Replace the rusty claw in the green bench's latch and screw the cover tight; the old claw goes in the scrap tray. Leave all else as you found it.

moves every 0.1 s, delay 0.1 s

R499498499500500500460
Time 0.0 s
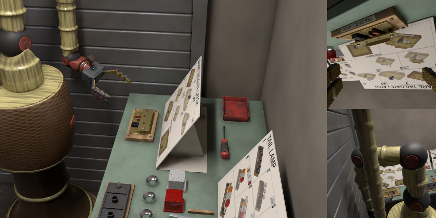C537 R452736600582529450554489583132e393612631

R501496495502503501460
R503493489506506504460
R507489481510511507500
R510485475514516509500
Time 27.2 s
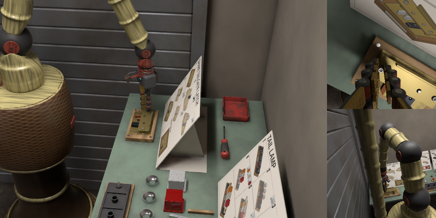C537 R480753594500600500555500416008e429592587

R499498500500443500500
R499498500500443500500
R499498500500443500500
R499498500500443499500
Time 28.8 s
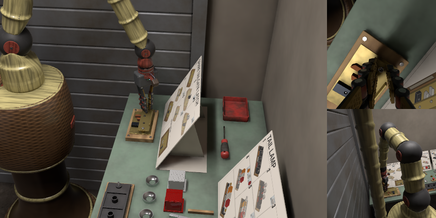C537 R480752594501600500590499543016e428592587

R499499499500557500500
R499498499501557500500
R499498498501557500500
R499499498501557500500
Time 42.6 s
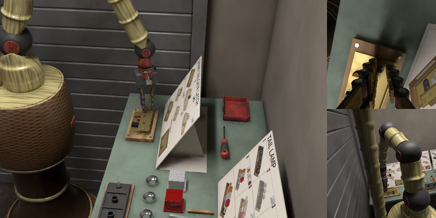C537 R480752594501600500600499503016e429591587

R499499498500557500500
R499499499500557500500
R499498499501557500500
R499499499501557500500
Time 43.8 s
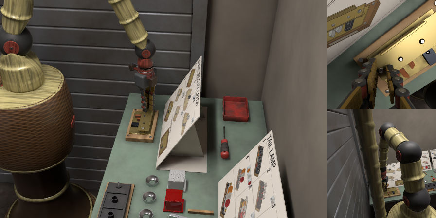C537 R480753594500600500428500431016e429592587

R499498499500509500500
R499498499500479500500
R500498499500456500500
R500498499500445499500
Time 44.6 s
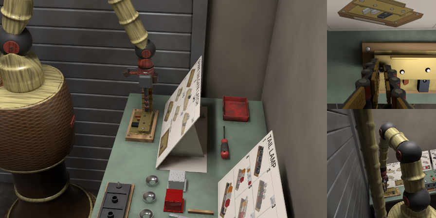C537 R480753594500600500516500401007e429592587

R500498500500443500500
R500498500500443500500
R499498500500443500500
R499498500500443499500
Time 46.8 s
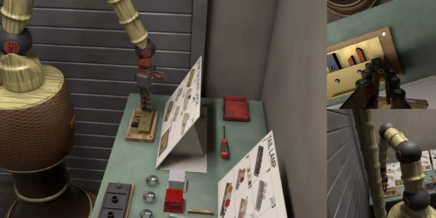C537 R480752594500600500537500593008e429592587

hold
R499498500
R499491500
R498485498500503500500
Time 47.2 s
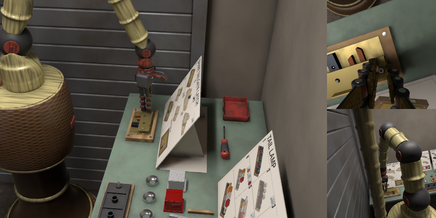C537 R480752594500600500537500593016e429592587

R498485492500516500500
R497489487500530500500
R497494484501538500500
R497497483501539500500
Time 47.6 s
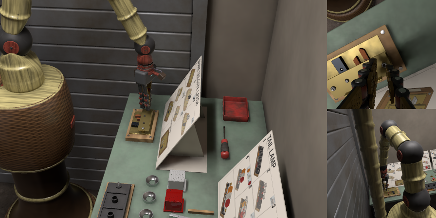C537 R480747592500600500557500582016e426588585

R498499483500539500500
R498498483499539500500
R497498483500540500500
R497498483500540500500
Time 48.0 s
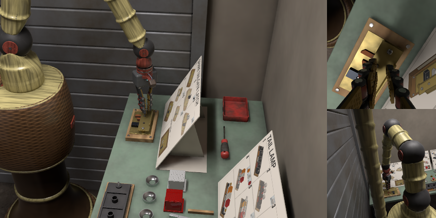C537 R479747584500600500595500531016e425588580

R497499483500539500500
R497499484500539500500
R497499484500539500500
R497498483500539500500
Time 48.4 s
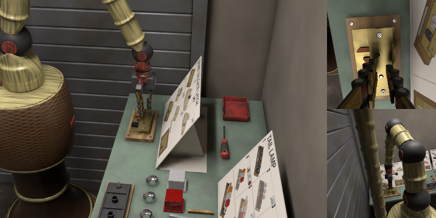C537 R478747578500600500598500480016e425588577

R497498483500540500500
R497498483500540500500
R497499484500539500500
R497499484500539500500
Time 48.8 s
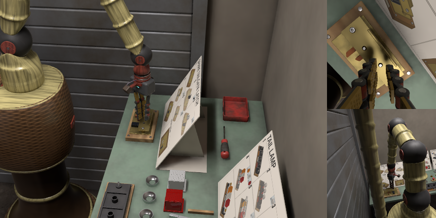C537 R478747570500600500566500425016e424587573

R497499483500539500500
R498500484500537500500
R498503488500527500500
R498506494500515500500
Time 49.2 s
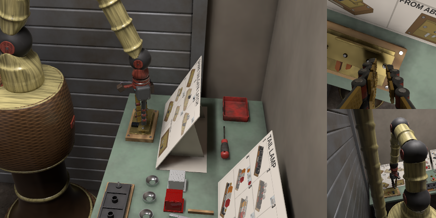C537 R477747564500600500522500402016e424587570

R499504497500506500500
hold
R499498500
hold
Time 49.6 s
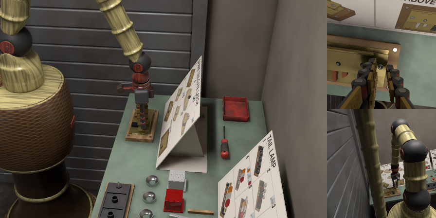C537 R477749563500600501508500400016e425589569

hold
hold
R499499499
R499501499499501500500
R499503500
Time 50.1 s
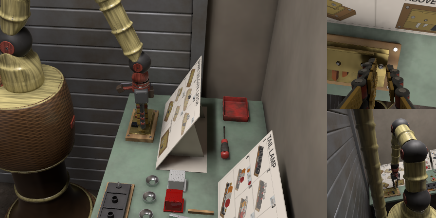C537 R477749563500600500508500400016e425589569

R499504500
R499504500
R499504499
R499503499
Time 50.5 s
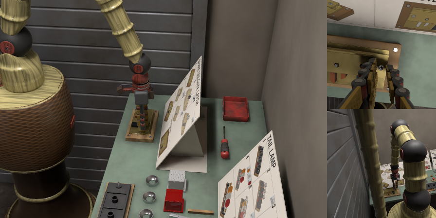C537 R477751563500600499507499400016e427590569

R499502499
hold
R499500500
R499501500
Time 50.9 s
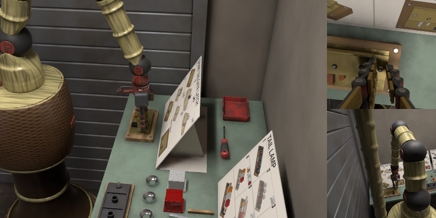C537 R477753563500600499507499400016e428591569

R499501500
R499499499
hold
hold
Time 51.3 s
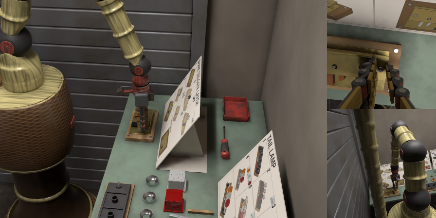C537 R477753563500600500507500400016e428591569

R499499500
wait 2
R499499499500500500484
R499499500500496500500
R499499500500477500500
R499499500500456500500
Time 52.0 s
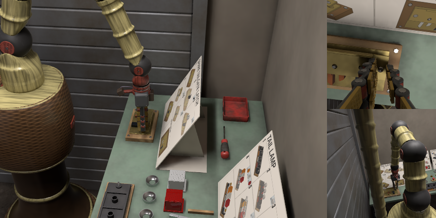C537 R477753563500600500513500401016e428591569

R499499499500445500500
R500498499500443500500
R500498500500443500500
R499498500500443500500
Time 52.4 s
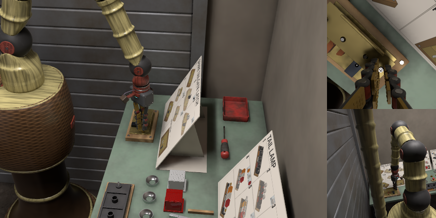C537 R477753563500600500573500432007e428592569

R499498500500443500500
R499498500499443500500
R498498500499443500500
R498498500500443500510
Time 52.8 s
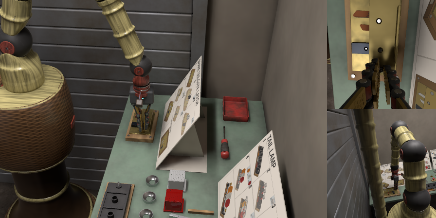C537 R477753563500600500600500509006e428592569

R498498500500443500500
R498497500500447500500
R498496499500467500500
R498496499500491500500
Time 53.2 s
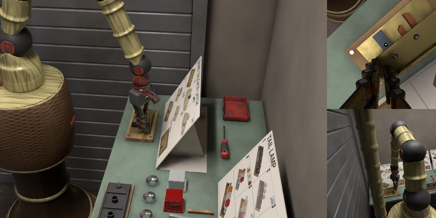C537 R477753563500600500556500583010e428591569

R500497499500521500500
R500498500500545500500
R500499499500555500500
R499499499500557500500
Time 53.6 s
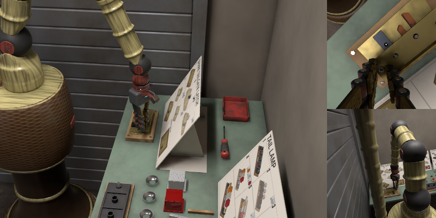C537 R477753563500600500577500563016e427591569

R499499499500557500500
R499499499500557499500
R499499499500557499500
R499499499500557499500
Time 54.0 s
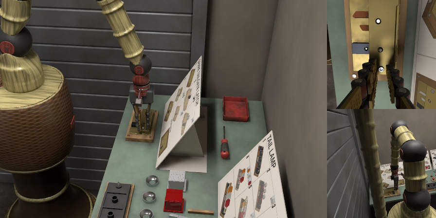C537 R477753563500600499599500485016e428591569

R499500499501557500500
R499500499501557500484
R498499499500557500500
R498498500500553500500
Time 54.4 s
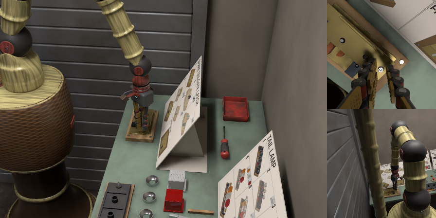C537 R477753563500600500546500411016e428592569

R498499500500534500500
R499499500500509500500
R499499499500479500500
R499499499500455500500
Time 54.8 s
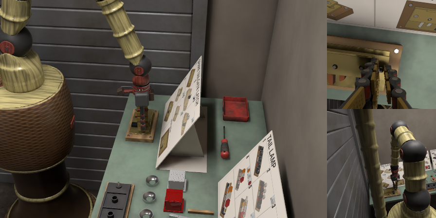C537 R477753563500600499509499400008e428592569

R499499499500445500500
R499499500500443500500
R499499500500443500500
R499499500500443500500
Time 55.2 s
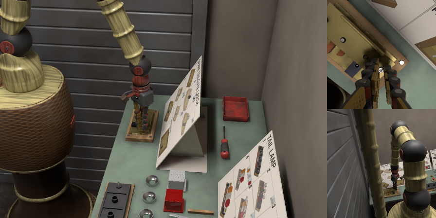C537 R477753563500600500573500431007e428591569

R499499500499443500500
R499499500499443500500
R499499500500443500500
R498498500500443501510
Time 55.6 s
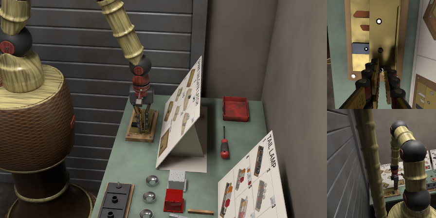C537 R477753563500600499600500508007e428591569

R498498500500443500509
R498498500500447500500
R498497499500466500500
R500496499
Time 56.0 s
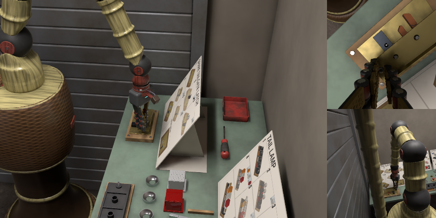C537 R477753563500600500562500578013e428591569

hold
R500498500500500500500
hold
hold
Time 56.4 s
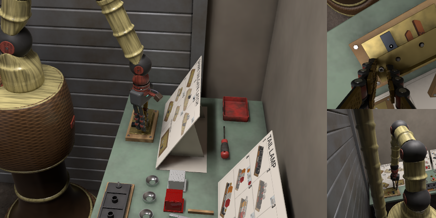C537 R477753563500600500553500585016e427591569

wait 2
R499498499500523500500
R499498499500547499500
R499499499500557499500
R499499499500557500500
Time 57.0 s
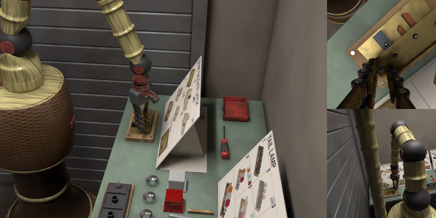C537 R477752563500600500577500563016e427591569

R499499499500557500500
R499499499500557500500
R499500499500557500500
R499500499500557499500
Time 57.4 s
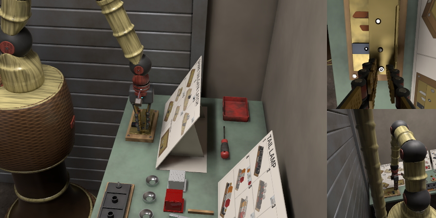C537 R477753563500600499597500475016e427591569

R499500499500557499500
R498499499501557499491
R498498499501557500500
R498498499500553500500
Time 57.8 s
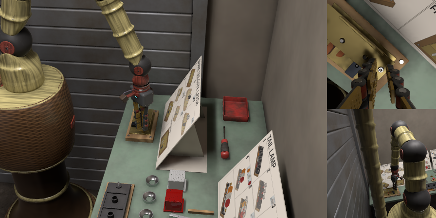C537 R477753563500600500546500411016e427591569

R500499500500533500500
R499499500500508500500
R499499499500479500500
R499499499500456500500
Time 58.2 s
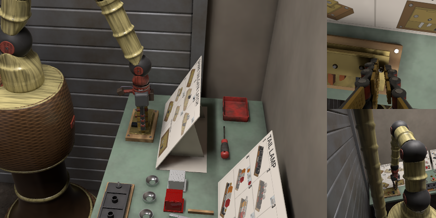C537 R477753563500600500509500400008e427592569

R499499499500445500500
R499499499500443500500
R499499500500442500500
R499499500499442500500
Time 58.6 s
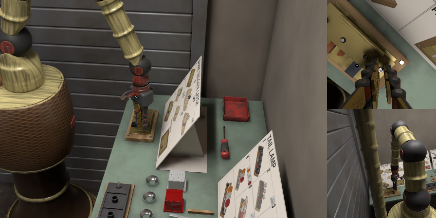C537 R477753563500600500573500431008e427591569

R499499500499443500500
R498498500499443500500
R498498500500443501500
R498498500500443501508
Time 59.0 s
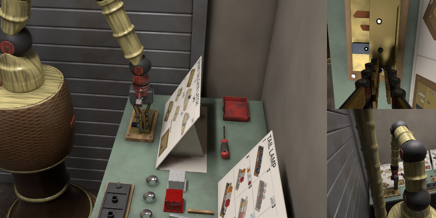C537 R477753563500600500600500509008e427591569

R498498500500443500500
R498498499500447500500
R498497499500467500500
R499496499500491500500
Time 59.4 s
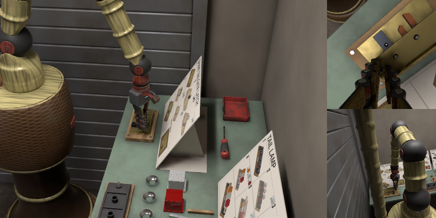C537 R477753563500600500556500583012e427591569

R500497500500521500500
R500498500500544500500
R499499499500555499500
R499499499500557499500
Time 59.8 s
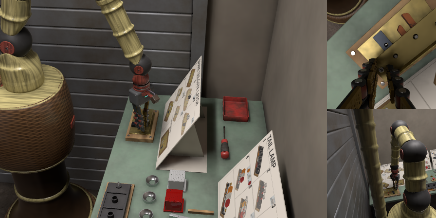C537 R477752563500600500583500556016e427591569

R499499499500558500500
R500499499500557500500
R499500499500557500500
R499500499500557499500
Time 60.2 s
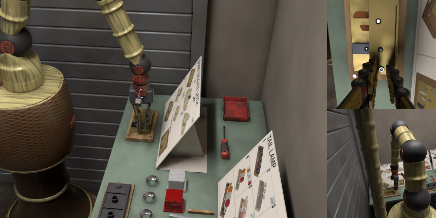C537 R477753563500600499597500475016e427591569

R499499499500557499500
R499498499501557500491
R498499499501557500500
R498499499500553500500
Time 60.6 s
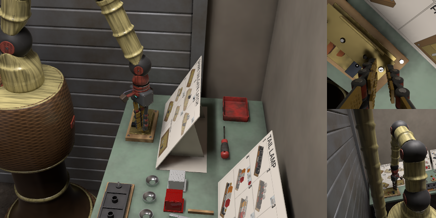C537 R477753563500600500546500411016e427592569

R499499500500534500500
R499498500500509500500
R499498499500479500500
R500498499500455500500
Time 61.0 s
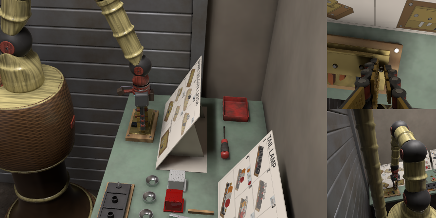C537 R477753563500600500509500400008e427592569

R499498500500445500500
R499498500500443500500
R499498500500443500500
R499498500500443500500
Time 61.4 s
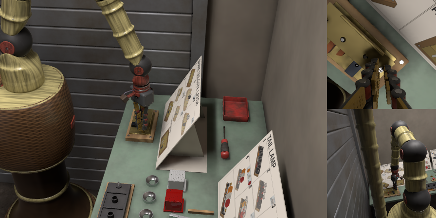C537 R477753563500600500573500432007e427592569

R498498500500443500500
R498498500500443500500
R498498500500443500500
R498498500499443500509
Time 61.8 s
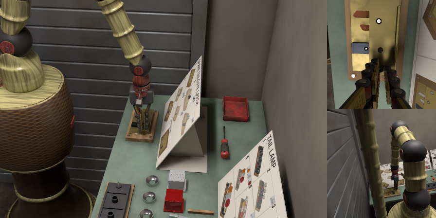C537 R477753563500600500600500508007e427591569

R497498500499443500500
R497498500500447501500
R497497499500466501500
R498496499500487500500
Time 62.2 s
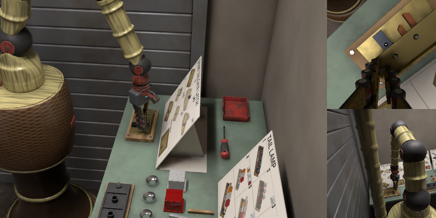C537 R477753563500600500557500582012e427591569

hold
R500498500
hold
hold
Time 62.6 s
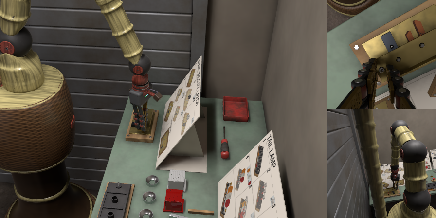C537 R477752563500600500553500585016e427591569

R499499499500523500500
R499499499500547500500
R499499499500557500500
R500499500500557500500
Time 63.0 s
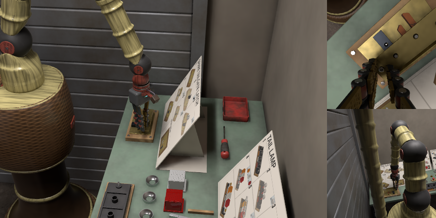C537 R477752563500600500577500563016e427591569

R500500499500557499500
R499500499500557499500
R498499499500557500500
R499499499501556500500
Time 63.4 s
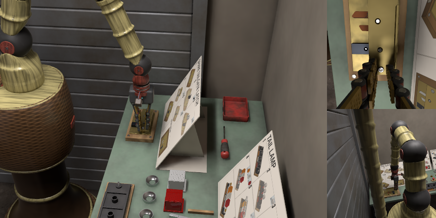C537 R477753563500600499599500485016e427591569

R499499499500556499500
R499499499500557499491
R499499500500557500500
R498499499501553500500
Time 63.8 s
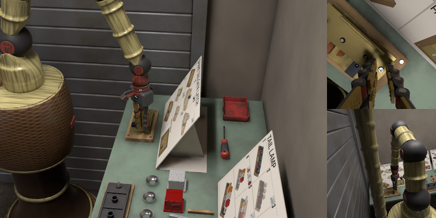C537 R477753563500600499546499411016e427592569

R499499499500534500500
R499498499500509500500
R499498500500479500500
R499498500500456500500
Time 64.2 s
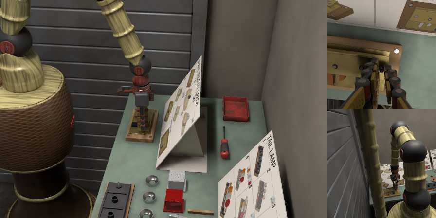C537 R477753563500600499509499400008e427592569

R499498500500445500500
R499498500500443500500
R499498500500443500500
R499498500500443500500
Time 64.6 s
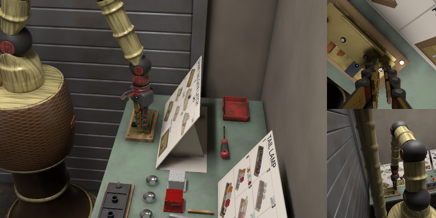C537 R477753563500600500573500431008e427592569

R499498500499443500500
R499498500499443500500
R498498500500443501500
R498498500500443501508
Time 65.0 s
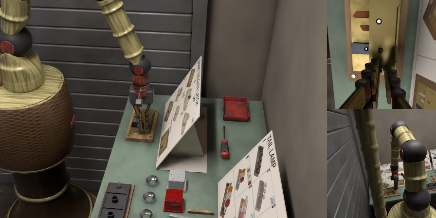C537 R477753563500600500598500519008e427592569

R498498500500443500500
R498498500500446500500
R498497500500466500500
R499496499500491500500
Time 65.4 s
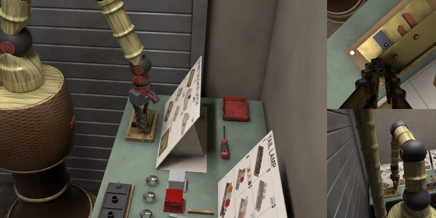C537 R477753563500600500562500579009e427591569

R500497499500521500500
R500498499500545500500
R499499499500555499500
R499499499500557499500
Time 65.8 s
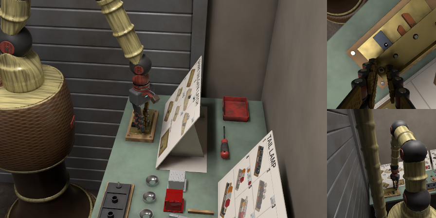C537 R477752563500600500577500564016e427591569

R499499499500557500500
R500499499500557500500
R499500499500557500500
R499500499500557499500
